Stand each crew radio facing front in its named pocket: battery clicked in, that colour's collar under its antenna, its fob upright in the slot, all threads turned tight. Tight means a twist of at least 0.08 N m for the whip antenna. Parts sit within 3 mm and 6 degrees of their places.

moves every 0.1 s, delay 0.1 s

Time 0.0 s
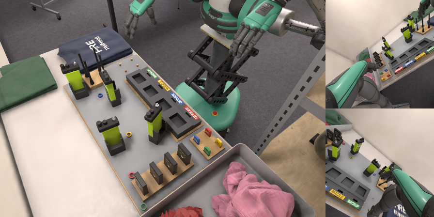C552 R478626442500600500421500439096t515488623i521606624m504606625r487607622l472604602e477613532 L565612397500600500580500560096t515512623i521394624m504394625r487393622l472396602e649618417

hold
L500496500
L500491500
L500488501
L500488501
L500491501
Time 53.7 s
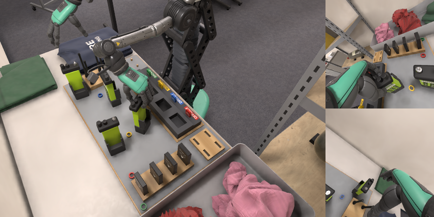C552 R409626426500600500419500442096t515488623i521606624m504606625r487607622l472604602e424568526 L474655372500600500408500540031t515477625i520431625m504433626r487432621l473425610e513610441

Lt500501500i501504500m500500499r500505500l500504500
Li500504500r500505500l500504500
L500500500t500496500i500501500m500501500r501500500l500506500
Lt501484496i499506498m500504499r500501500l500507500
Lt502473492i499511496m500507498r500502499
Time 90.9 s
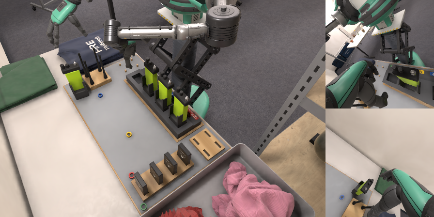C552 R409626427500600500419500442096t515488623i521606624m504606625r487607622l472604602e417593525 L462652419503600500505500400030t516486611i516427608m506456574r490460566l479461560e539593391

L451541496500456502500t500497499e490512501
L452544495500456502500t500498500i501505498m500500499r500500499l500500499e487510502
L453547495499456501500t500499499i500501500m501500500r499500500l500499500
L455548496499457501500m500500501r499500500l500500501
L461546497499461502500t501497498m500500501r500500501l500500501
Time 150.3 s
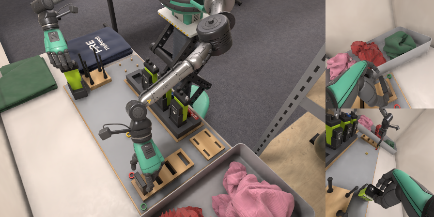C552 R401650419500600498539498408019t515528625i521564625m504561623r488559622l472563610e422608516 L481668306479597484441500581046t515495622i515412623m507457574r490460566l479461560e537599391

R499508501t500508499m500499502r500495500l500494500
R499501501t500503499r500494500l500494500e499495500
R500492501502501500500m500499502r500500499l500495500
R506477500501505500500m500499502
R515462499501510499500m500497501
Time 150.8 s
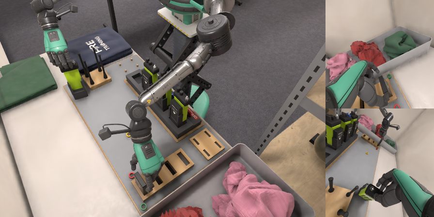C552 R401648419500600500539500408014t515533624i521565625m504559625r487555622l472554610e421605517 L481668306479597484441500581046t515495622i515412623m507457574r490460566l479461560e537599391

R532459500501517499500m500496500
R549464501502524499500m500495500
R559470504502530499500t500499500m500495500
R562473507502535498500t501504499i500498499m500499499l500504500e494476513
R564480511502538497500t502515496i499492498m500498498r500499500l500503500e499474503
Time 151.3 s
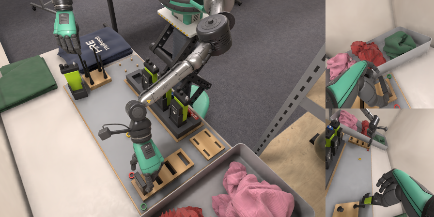C552 R422629421501600503500503400010t515533624i521565625m504552625r487557621l472553610e416596526 L481668306479597484441500581046t515495622i515412623m507457574r490460566l479461560e537599391

R565488515502539496500t500504500i500496500m500498500r500496500l500499500e503476495
R564500518501537496500t499500502r500496500
R561513520501534497500t499498502i500499501r500496500
R554521520501529497500t500502501i500497501
R547525518501524497500t500505500i500496500
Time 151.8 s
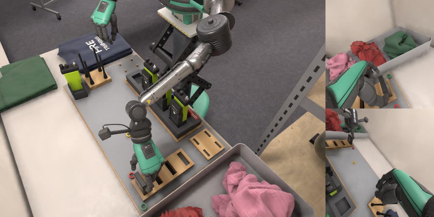C552 R454629430507600501440505420001t515539624i521559625m504550625r487552621l472553610e419590520 L481668306479597484441500581046t515495622i515412623m507457574r490460566l479461560e537599391

R537525515501519498500i500495500r500499500
R528521511501515498500t500502500i500494500e510505482
R518515507501511498500i500495500
R510510504501507499500t501508497i500496498m500498499
R504505502t502518493i499492496m500496498
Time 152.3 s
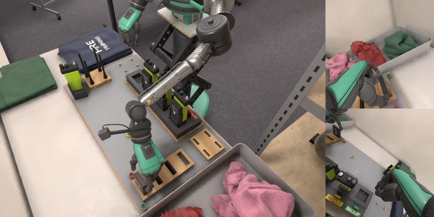C552 R469639436511599499420508440000t515542625i521553626m504551625r487551621l472553610e424592512 L481668306479597484441500581046t515495622i515412623m507457574r490460566l479461560e537599391

R501501500500501500500t501512496i499495498m500497499
Rt500503499i500498499m500499500
hold
hold
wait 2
R494500499500497500500t501501500i499500500m500502500r500503501l500502500
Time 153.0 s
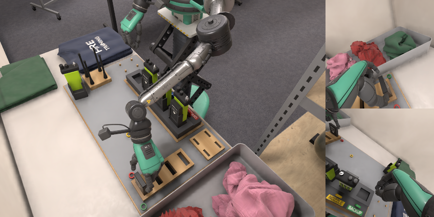C552 R469640436511599499419508442000t515544624i521554625m504550626r487551621l472553610e424593512 L481668306479597484441500581046t515495622i515412623m507457574r490460566l479461560e537599391

R486501497500493500500t500489501i500510501m500510501r500510501l497512501
R473501494500488501500t500476501i500515500m499521501r500521501l499522501
R460500491500482501500t500473500i500521500m500523500r500523500l501519500
R446499488500476502500i500516500m501515499l501513499
R437499487499472502500i500509500m501509499r500509499l502509499e485503534
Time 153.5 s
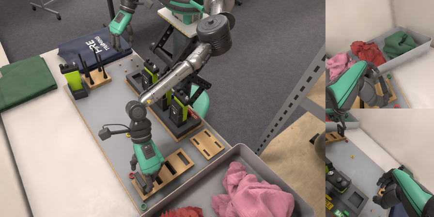C552 R453640432509600502437507423042t515518625i521575626m504574626r487575622l472575610e418594522 L481668306479597484441500581046t515495622i515412623m507457574r490460566l479461560e537599391

R433499486499469502500l501506499e488504531
R433499486498468502500e492507523
R436500485498466502500
R440502485497465502500
R445504484497467502500
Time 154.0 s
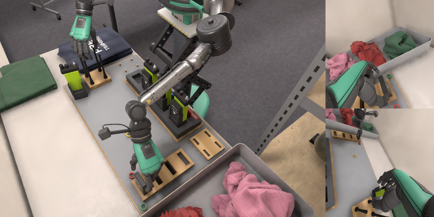C552 R420640424503600504490504401048t515515624i521578626m504578625r487579622l472581609e415598530 L481668306479597484441500581046t515495622i515412623m507457574r490460566l479461560e537599391

R450505485497469502500
R461505487498473502500
R471505490498477501500
R481505494498483501500
R489504497499489501500
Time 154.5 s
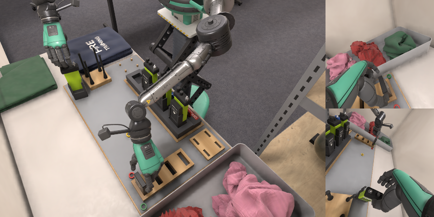C552 R401643417501600501534501406048t515515624i521578626m504578625r487579622l472581609e422602515 L481668306479597484441500581046t515495622i515412623m507457574r490460566l479461560e537599391

R495502499499495501500
R499500500500498501500
hold
R500500500
hold
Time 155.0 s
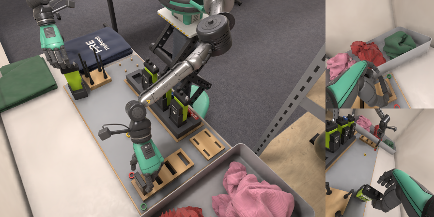C552 R400644417500600501538501408048t515515624i521578626m504578625r487579622l472581609e424601513 L481668306479597484441500581046t515495622i515412623m507457574r490460566l479461560e537599391

hold
hold
R500505500499500500500
R500512500t500504500i500497500m500497500r500497500l500497500
R500521500t500506500i500494500m500495500r500495500l500495500
R500524500t500506500m500495500r500495500l500495500
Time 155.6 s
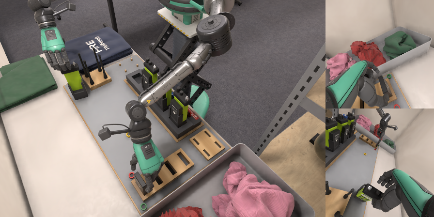C552 R400648417500600500538500408042t515518624i521575626m504576625r487577622l472578609e424604513 L481668306479597484441500581046t515495622i515412623m507457574r490460566l479461560e537599391

R501521500t500505500i500494500m500495500r500495500l500495500
R500513500t500504500i500494500m500495500r500495500l500495500
R500507500t500504500i500494500m500495500r500495500l500495500
Rt500504500i500494500m500495500r500495500l500495500
Rt500499500i500499500m500495500r500495500l500495500
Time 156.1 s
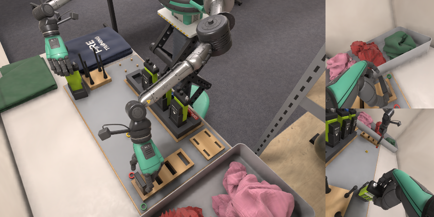C552 R400655417500600500538500408029t515523625i521567626m504568625r487569622l472570609e425607513 L481668306479597484441500581046t515495622i515412623m507457574r490460566l479461560e537599391

Rt500505499i500496499m500499500r500493500l500493500
Rt501517495i500491497m500498498r500498499
Rt503529492i499486496m500496498r501497499
Rt503530490i499485495m500494497r501496499
Ri499484495m500493498r501496499
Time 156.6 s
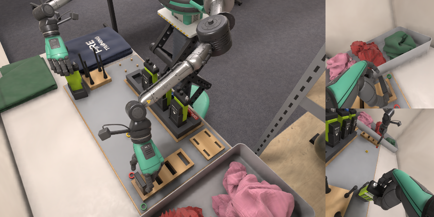C552 R400655417500600500538500408026t516525624i521566626m504567625r488567622l472563609e425607513 L481668306479597484441500581046t515495622i515412623m507457574r490460566l479461560e537599391

R500500500r500496499
R500499500
R500492500t501528491i499483495
R501482500e497489503
R505465500500502500500
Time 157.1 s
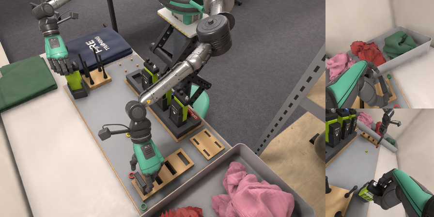C552 R400652417500600500538500408026t516526624i520567626m504567625r487566622l472563609e424606513 L481668306479597484441500581046t515495622i515412623m507457574r490460566l479461560e537599391

R512453502500505500500
R527455504500509500500
R541467507501514500500
R556485510501519499500t500527490i500482494r501496499e485489531
R564496512501524498500
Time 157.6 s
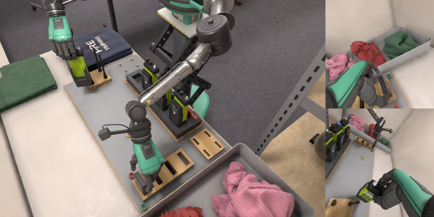C552 R416635420500600501519501402026t516526624i520567626m504567625r487566622l472563609e417598525 L481668306479597484441500581046t515495622i515412623m507457574r490460566l479461560e537599391

R567501514502528497500
R566500514502532497500
R565501517502537497500
R564502518502540496500
R557505519501539496500t499527491e511488475
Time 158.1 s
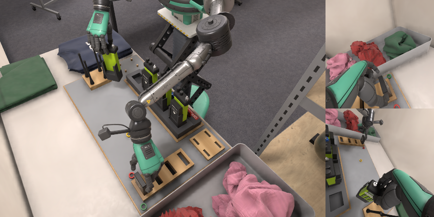C552 R449637429505600503461504408026t516526624i521567626m504567625r488567622l472563609e416592526 L481668306479597484441500581046t515495622i515412623m507457574r490460566l479461560e537599391

R549508518501535497500e513492472
R537510515501529497500e513497474
R527510511501524497500
R515508507501518498500
R507506504501512499500
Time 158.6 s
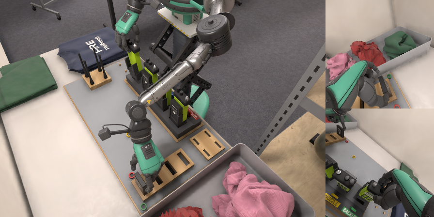C552 R466642436510599499423508437026t515526624i521567626m504567625r488567622l472563609e422591515 L481668306479597484441500581046t515495622i515412623m507457574r490460566l479461560e537599391

R502503502501507499500
hold
hold
hold
hold
hold
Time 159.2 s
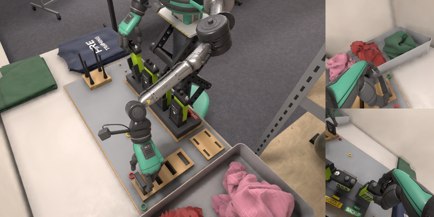C552 R467643436511599499419509442026t515526624i521567626m504567625r488567622l472563609e423591513 L481668306479597484441500581046t515495622i515412623m507457574r490460566l479461560e537599391

hold
R500499501499499500500
R500501501498497500500
R500503502498496499500
R500504501
R500503501
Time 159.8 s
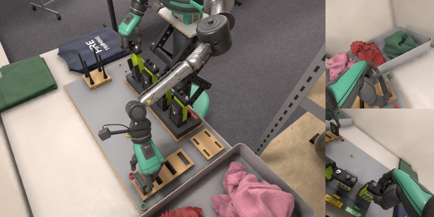C552 R467644436512599498421508439026t515526624i521567626m504567625r488567622l472563609e422592515 L481668306479597484441500581046t515495622i515412623m507457574r490460566l479461560e537599391

R499502502499500500500
R497500503
R496499502
R496499500500500501500
R500500499500500502500
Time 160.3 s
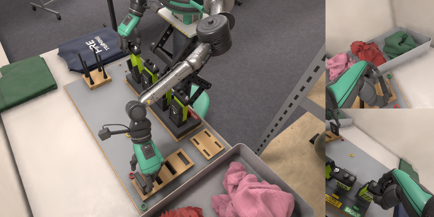C552 R466645437512599497421507439026t515526624i521567626m504567625r488567622l472563609e421593516 L481668306479597484441500581046t515495622i515412623m507457574r490460566l479461560e537599391

R503501499500500503500
R504502500500500503500
R504503500500500503500
R505503500500500503500t499527490r500495498
R505503500
